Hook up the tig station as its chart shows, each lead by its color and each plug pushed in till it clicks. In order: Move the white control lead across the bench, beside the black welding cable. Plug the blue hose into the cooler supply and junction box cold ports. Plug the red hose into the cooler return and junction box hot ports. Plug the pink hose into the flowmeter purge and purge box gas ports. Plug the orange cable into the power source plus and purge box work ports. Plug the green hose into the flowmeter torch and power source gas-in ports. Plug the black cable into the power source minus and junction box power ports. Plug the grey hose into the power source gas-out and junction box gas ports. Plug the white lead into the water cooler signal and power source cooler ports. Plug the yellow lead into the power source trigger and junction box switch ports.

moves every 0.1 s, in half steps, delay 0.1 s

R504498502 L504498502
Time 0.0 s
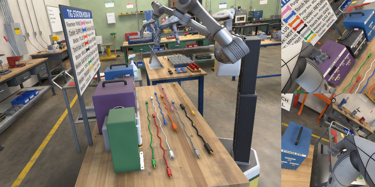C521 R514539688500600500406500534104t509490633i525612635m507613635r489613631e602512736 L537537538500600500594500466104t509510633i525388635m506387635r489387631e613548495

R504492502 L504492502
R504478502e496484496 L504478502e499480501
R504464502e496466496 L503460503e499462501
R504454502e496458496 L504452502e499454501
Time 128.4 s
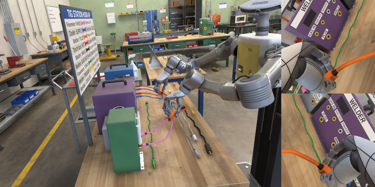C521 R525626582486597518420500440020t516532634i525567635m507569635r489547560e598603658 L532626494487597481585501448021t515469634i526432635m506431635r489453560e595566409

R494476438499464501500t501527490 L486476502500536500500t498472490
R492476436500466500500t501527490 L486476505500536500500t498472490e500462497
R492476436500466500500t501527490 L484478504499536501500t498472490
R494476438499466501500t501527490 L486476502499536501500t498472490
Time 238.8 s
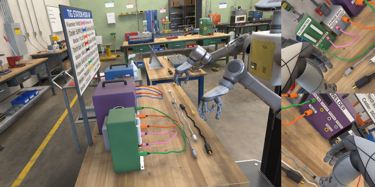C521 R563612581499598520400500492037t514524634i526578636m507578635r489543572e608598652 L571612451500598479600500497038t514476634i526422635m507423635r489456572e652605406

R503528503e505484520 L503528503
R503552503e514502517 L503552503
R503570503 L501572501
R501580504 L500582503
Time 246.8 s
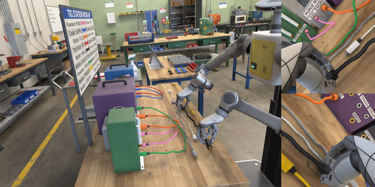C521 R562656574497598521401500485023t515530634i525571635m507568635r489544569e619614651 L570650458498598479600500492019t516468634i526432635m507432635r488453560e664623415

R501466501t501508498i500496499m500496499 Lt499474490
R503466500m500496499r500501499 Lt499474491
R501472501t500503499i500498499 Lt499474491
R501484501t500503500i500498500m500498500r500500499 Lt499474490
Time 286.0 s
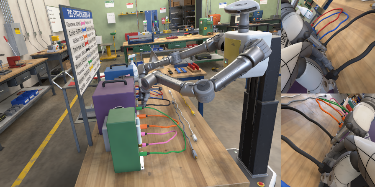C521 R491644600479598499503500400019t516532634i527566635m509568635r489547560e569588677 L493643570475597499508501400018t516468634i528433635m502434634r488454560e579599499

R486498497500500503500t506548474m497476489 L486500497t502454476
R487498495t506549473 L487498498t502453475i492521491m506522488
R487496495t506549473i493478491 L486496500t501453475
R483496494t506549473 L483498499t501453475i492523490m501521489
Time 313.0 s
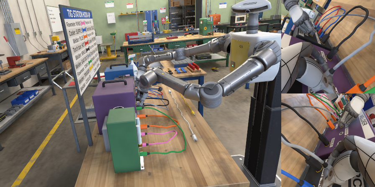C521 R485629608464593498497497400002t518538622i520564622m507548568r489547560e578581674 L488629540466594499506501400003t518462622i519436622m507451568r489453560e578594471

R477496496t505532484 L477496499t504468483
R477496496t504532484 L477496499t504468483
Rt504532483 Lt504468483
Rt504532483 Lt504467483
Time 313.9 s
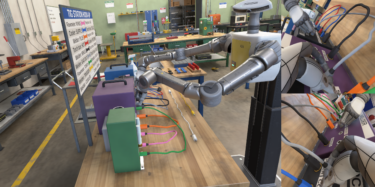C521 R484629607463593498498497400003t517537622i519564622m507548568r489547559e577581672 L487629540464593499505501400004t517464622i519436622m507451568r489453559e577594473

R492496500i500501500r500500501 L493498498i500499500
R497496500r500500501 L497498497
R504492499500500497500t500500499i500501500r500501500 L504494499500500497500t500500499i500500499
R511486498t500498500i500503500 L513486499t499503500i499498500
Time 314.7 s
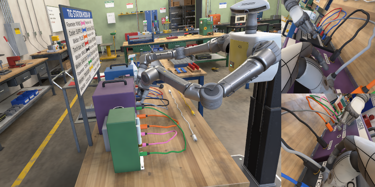C521 R489624608463593499497497400013t516530622i518571623m507547573r489546563e580579678 L492624541464593499506501400013t516470622i518429623m507452572r489454562e579594468

R568454505496518496500m500500505r500499505e535478546 L569456495504482496500m500501506r500501506
R569464512496522493500t500499500m500500504r500498504e538476547 L570464487504476493500m500501505r500502505
R563474520496528493500r500498503 L567474472506470492500
R553484527493532493500m500500502r500499502 L559484458507466493500
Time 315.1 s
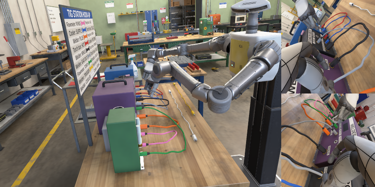C521 R503615610466594502482495402016t516528622i518573623m507547579r489544570e589573689 L506615539467594496521504402016t516472622i517426623m507453579r489456570e584596460

R543492534493532493500 L549494444507464493500
R534498539495532491500 L540500432507464490500
R530500543495534491500 L536502428507464490500
R528500545493534493500 L535500426506464492500
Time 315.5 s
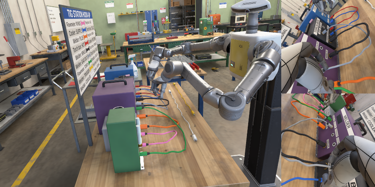C521 R512614618472596505458492410016t516528622i518573623m507547580r489543571e599572697 L517614526473596494546507412017t516472622i517426624m507453580r489457571e594600449

R528500545493534493500 L536500428506464492500
R528500545495534491500 L536502428506464492500
R527500546495534491500 L535502426507462493500
R528500545495534491500 L536502425507462493500
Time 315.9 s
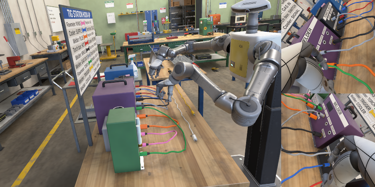C521 R519614630480598506433491426016t516528622i518573623m507547580r489543571e610570705 L525614508481598493571509431017t516472622i517426624m507453580r489457571e608604438

R528500545495534491500 L536502425506464492500
R528500545496534493500 L535502426506464492500
R528500545495534494500 L536502428504464493500
R527500546493534493500 L535502426504464493500
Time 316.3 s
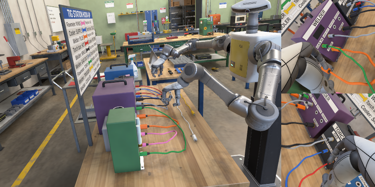C521 R525614639487599506416492447016t516528622i518573623m507547580r489543571e619568709 L533615493488599494588508453017t516472622i517426624m507453580r489457571e619605430

R527500546495534491500 L535502426506464492500
R528500548495534491500 L536502425506462492500
R530500546496534493500 L536502425506462492500
R528500545496534493500 L536502428506464492500
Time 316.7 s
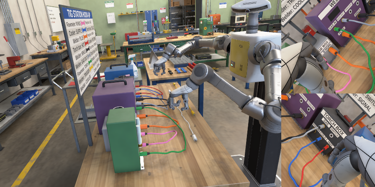C521 R531615650494600503405495471016t516528622i518573623m507547580r489543571e627563713 L540615477495600497598504479017t516472622i517426624m507453580r489457571e631604424

R524500540496530493500 L530500436504470493500
R520500533496524493500 L526500446503474494500
R515500525497518494500 L518502461502480496500
R511500514500510497500 L512502475502488496500e506504500
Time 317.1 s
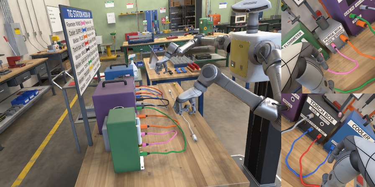C521 R536615657500600500401500489016t516528622i518573623m507547580r489543571e632559714 L546615465499600500600501499017t516472622i517426624m507453580r489457571e639603421

R507498507501504499500e500492500 L507500488500494497500
R503498503500502500500e499492501
Re497500500
hold
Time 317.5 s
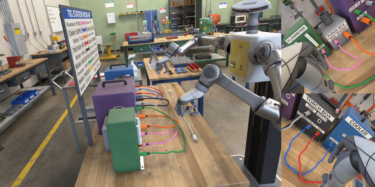C521 R536615658500600500400500492016t516528622i518573623m507547580r489543571e633557714 L547616464500600500600500502017t516472622i517426624m507453580r489457571e639604421

B499499500
B491494500
B478486499
B467481498
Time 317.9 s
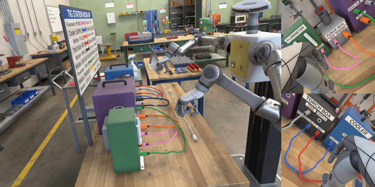C521 R538616659500600501400501492016t516528622i518573623m507547580r489543571e634558715 L548617465501600501600499501017t516472622i517426624m507453580r489457571e640604422

B466480498
R508496506 B473483499
B486491500
hold
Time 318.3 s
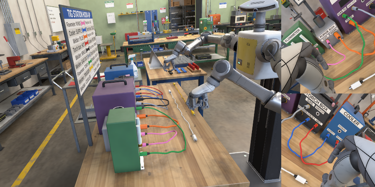C521 R554615670499600500400499492016t516528622i518573623m507547580r489543571e648558725 L563614476499600499600501501017t516472622i517426624m507453580r489457571e653604431

hold
hold
hold
hold
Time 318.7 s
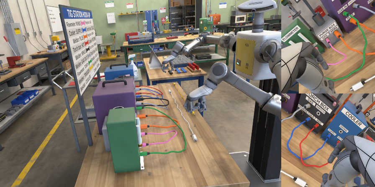C521 R550615668500600500400500492016t516528622i518573623m507547580r489543571e648558725 L560616474501600500600499501017t516472622i517426624m507453580r489457571e653604431

hold
hold
hold
hold
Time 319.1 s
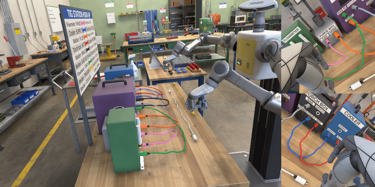C521 R551615669500600500400500492016t516528622i518573623m507547580r489543571e648558725 L561616474500600500600500501017t516472622i517426624m507453580r489457571e653604431

R504510499 L504512499
R506528500 L504528502
R504554502 L503550503
R501572501 L501570501
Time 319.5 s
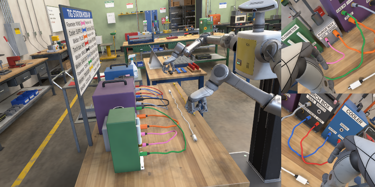C521 R552619669500600500400500492016t516528622i518573623m507547580r489543571e648560725 L561620475500600500600500501017t516472622i517426624m507453580r489457571e654606432

R500582500 L499580501
R500578500 L500578500
R503560500 L503560500
R504538499 L504538502
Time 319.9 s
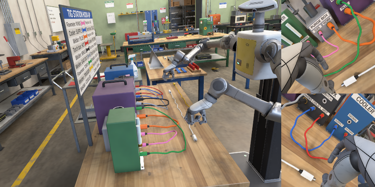C521 R551638669500600500400500492016t516528622i518573623m507547580r489543571e648574723 L561638475501600500600499501017t516472622i517426624m507453580r489457571e661615436

R503516500 L504518502
R503504500
hold
hold
hold
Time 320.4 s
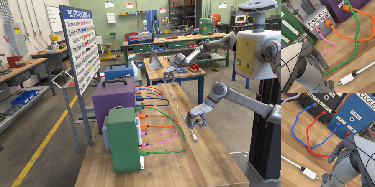C521 R551640669500600500400500492016t516528622i518573623m507547580r489543571e648576723 L561640475500600500600500501017t516472622i517426624m507453580r489457571e662616437

hold
hold
R501498501 L501498499
hold
R503498500
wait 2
R503514492t500501500 L501514510t500498500i500502500
R503532483t500505499i500495499m500500498r500500499 L499534520t501495499i501505499m500500499r500500499
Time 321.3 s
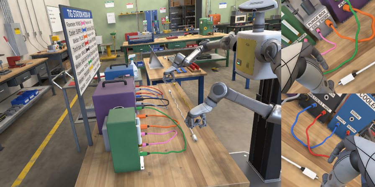C521 R551640669500600500400500492016t516528622i518573623m507547580r489543571e648577723 L561641475500600500600500501016t516472622i517426624m507453580r489457571e661617437

R504556472t500501500i499499500m499500500r500500501 L499556531499502501500t500499500i500501500m500500501r500500501
R504570466 L499568537m500500501r500500501
R504566472i500502501m500500501 L500566530
R505554482t500501501i500499501 L502554517t500499500i500502500
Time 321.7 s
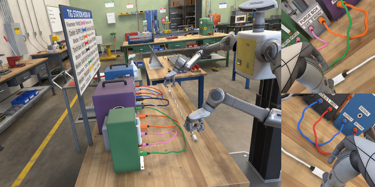C521 R552653663500600500400500492014t516529622i518572623m506547580r489543572e646590719 L560653482500600500600500500014t516471622i518428623m507453580r489457572e662625444

R504538493t501504500i501496500r500500499 L504538507501502501500t501495500i501505500
R503524497t501505500i501495500 L503526503
R501514499t501505500i500495500 L503514500t501495500i501505500
Rt501505500i500495500 L501506499t501495500i500505500
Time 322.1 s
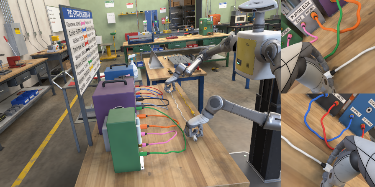C521 R552661661500600500400500492009t517533622i519569623m507547580r489543571e647595717 L560661483500600500600500499008t517467622i518432624m507453580r489457572e664627446

Rt500501500i500500501 Lt500497499i500502499
R503506500t500507498i501494498m500500499r500500499 Lt501491496i501508496m500500497r500500497
Rt501514495i502487494m500500496r500500497 Lt502484494i503515493
Rt502519492i503482491r500500497 Lt501482493i503517492m500500496r500500497
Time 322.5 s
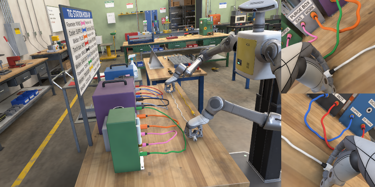C521 R552661661499600500400499492005t517535622i519567623m507547579r489543570e647596717 L560661483499600500600501499005t517465621i519434622m507453578r489457570e664627446

R504502502t501518493i503483492m500500497r500500497 L503500500t501483494m500500497r500500497
R503496500t501518494m500500497r500500497 L503496500t501483494m500500497r500500497
R503482500t501518494m500500497r500500497e493478507 L503482500t501483494i503515493m500500497r500500497
R503466500t501518493m500500497r500501497e491472508 L501466499t501483494m500500497r500499497
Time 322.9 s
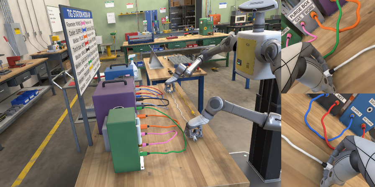C521 R552661661500600500400500492004t517536621i519565622m507547575r489544567e647596717 L560661483500600500600500499004t517464621i519435622m507453575r489457566e664627446

R503462500t502519492m500500497r500501497 L501464499t501482494m500500497r500499497
R503472500t502519492m500500497r500501497 L504472499t501482494i502514494m500500497r500499497
R501482499t502519492m500500497r500501497 L503482500t501482493m500500497
Rt502519492m500501497 Lt501482492m500499497r500499498
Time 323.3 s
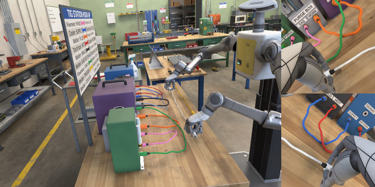C521 R552654661500600500400500492004t517536622i519565622m507547570r489545562e646590719 L560655483499600500600501499003t517464622i519435621m507453570r489455562e663625444

Rt502519493i503485494r500501499 Lt501482492
Rt502519493r500501499 L501498499t502482492m500499499r500498499
Rt502519492 Lt501482493
R503498500t502518492i502485493 Lt501482493
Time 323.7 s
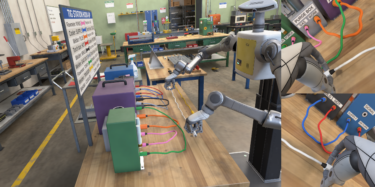C521 R552654661500600500400500492004t517536622i520565622m507548568r489546560e646590719 L560654483500600500600500499004t517464622i519435622m507452568r489454560e662625444

Rt501518492 Lt501482493
Rt501518492 Lt501482492
Rt501518492 Lt501482492
Rt502518492 Lt501482492
R501496499500498500500t502518492 L500496500t501482492
